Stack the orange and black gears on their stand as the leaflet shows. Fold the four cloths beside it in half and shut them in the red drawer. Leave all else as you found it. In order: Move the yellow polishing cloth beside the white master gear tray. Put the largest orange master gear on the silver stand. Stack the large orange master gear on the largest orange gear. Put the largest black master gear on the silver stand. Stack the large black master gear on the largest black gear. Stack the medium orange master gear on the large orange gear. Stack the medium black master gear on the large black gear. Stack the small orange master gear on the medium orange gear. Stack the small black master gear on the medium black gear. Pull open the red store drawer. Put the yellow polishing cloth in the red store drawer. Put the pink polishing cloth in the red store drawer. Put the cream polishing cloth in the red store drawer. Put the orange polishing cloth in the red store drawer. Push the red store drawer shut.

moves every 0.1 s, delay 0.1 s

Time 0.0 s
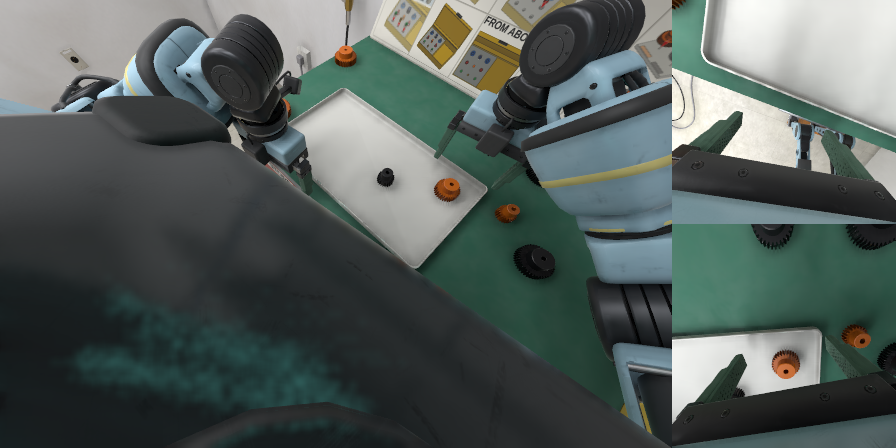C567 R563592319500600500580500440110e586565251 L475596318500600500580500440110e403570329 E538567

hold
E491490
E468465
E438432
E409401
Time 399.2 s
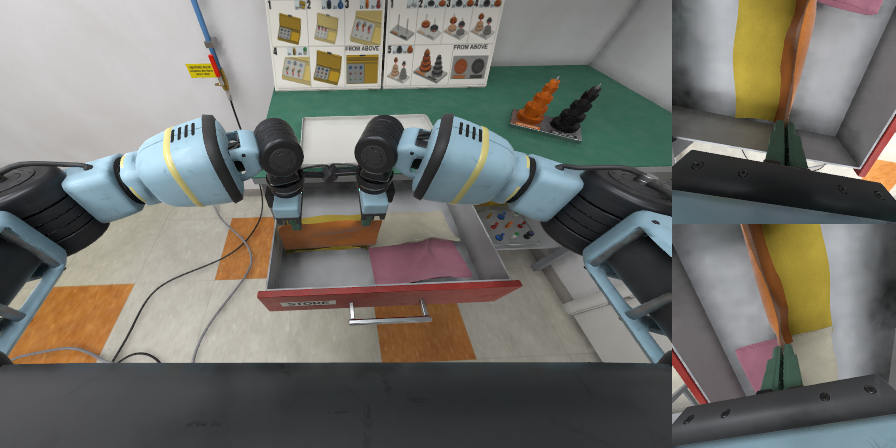C555 R517612331499600501495499600002e587558296 L477611328500600499505500400002e407556293 E500554

R501510490e504502498 L501511490
R500510490 L500510490
R500510490 L500510489
R500511489 L500510489
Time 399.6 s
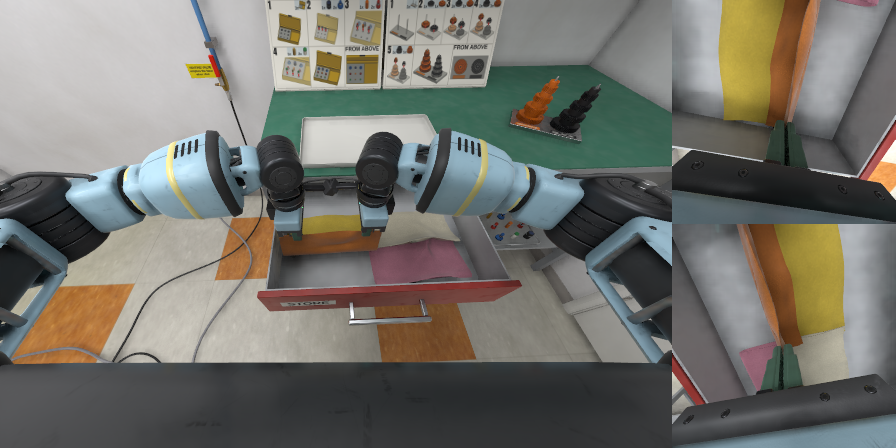C555 R518617326499600501495499600002e589560295 L477615324500600500505500400002e406559292 E500554

R500510489 L501510489
R501510490 L501510490
R501511490 L501510489
R501511490 L500510489
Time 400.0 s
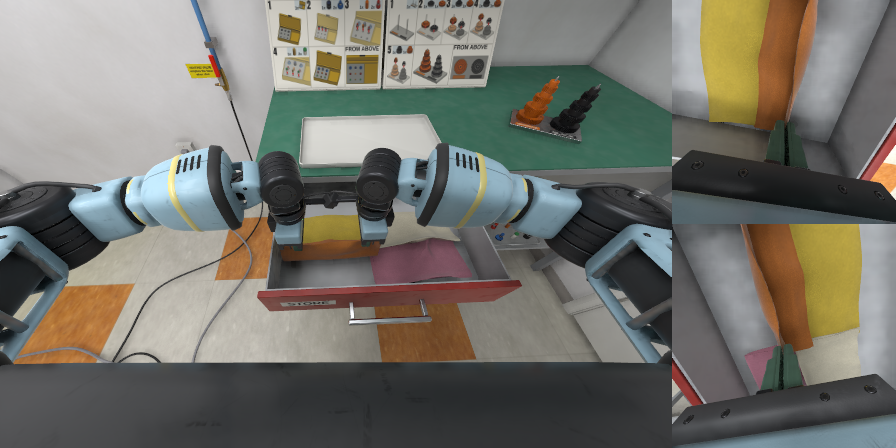C555 R518621322499600501495499600002e590562294 L477620319500600500505500400002e405561291 E500554

R500510490 L500510490e497503498
R500510490 L500510490e497502498
R500510489 L500510489
R500510489 L501510489
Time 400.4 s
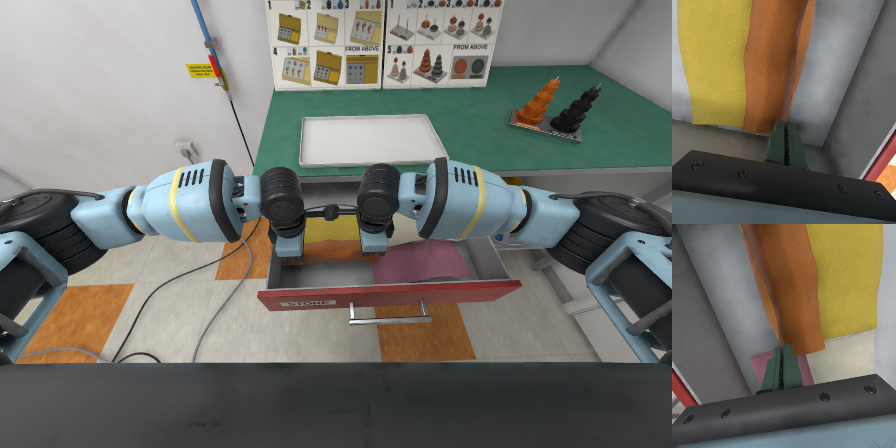C555 R518626317499600500495500600002e592565293 L477624315500600500505500400002e404563290 E500554

R501510490 L501510489
R501510489 L500509489
R500509489 L500509489
R500508490 L500508490
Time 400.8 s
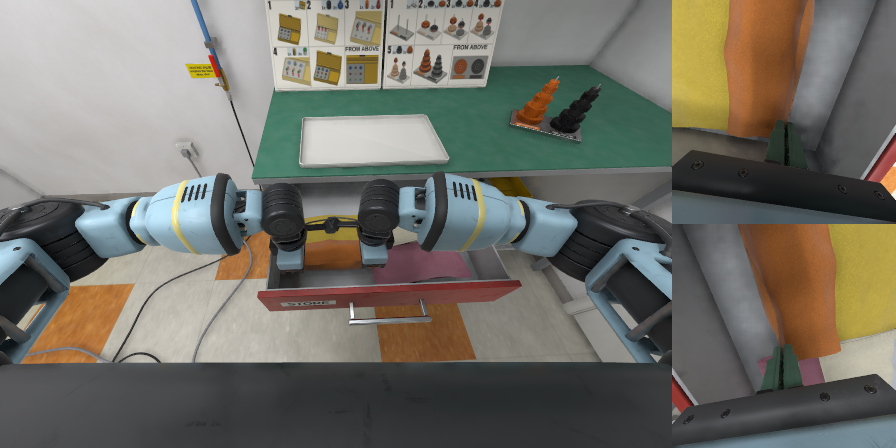C555 R518630313499600500495500600002e593568291 L478629310500600500505500400002e403566289 E500554

R500507492 L501507491
R501505494 L501504494
R501503496 L500503496
hold
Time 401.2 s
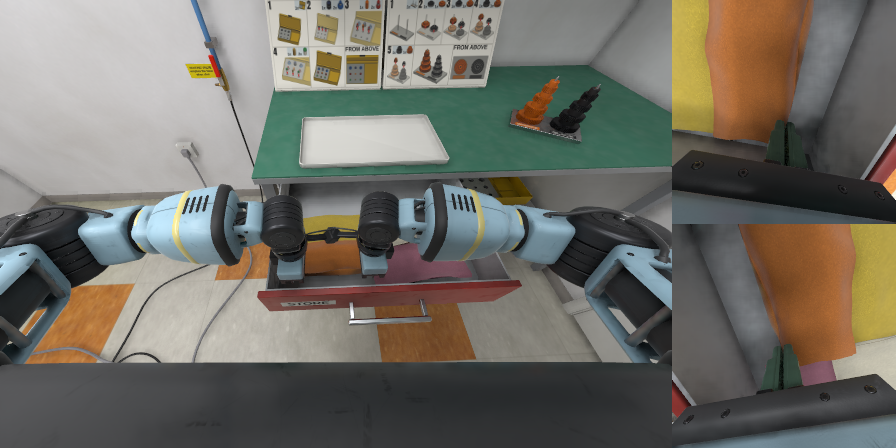C555 R518633309499600500495500600002e593570290 L478631307500600500505500400002e403568288 E500554

L500501499
hold
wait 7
R500500499500500500506 L500499499500500499506
R500500498
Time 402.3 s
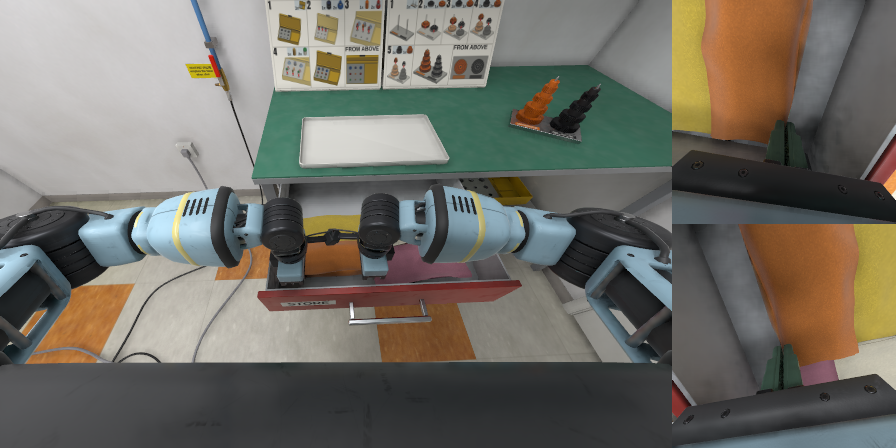C555 R519634309499600500495500600002e594570290 L478632306500600500505500400002e403568288 E500554

R500500498500500499509 L500500498500500500505
R500500498
L500501498
R500500499
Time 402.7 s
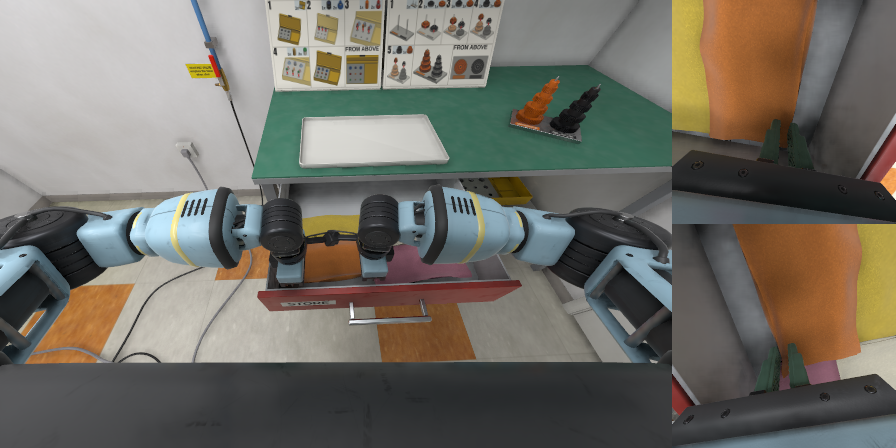C555 R519633308500600500495500600012e593570290 L478632306500600500505500400012e403568288 E500554

R500500499
hold
R500501500500500500503 L500500500500500500503
hold
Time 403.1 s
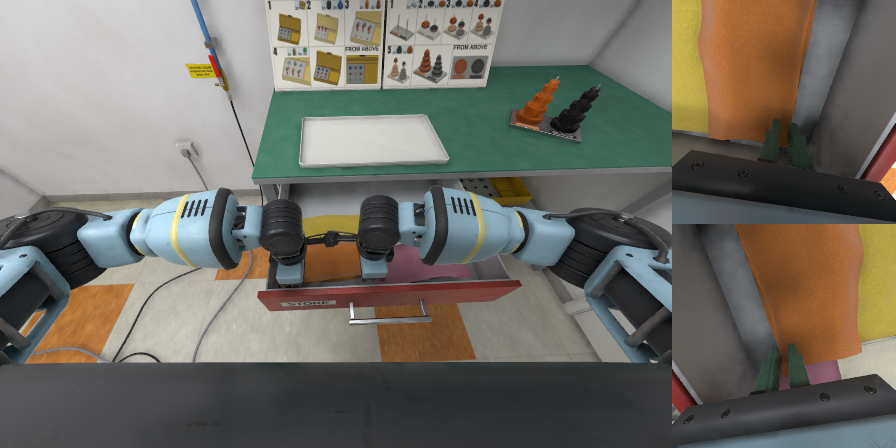C555 R519633308500600500495500600012e593570290 L478632305500600500505500400012e403568287 E500554

R500500500
hold
hold
R500500498 L500500499
R500500497 L500499497
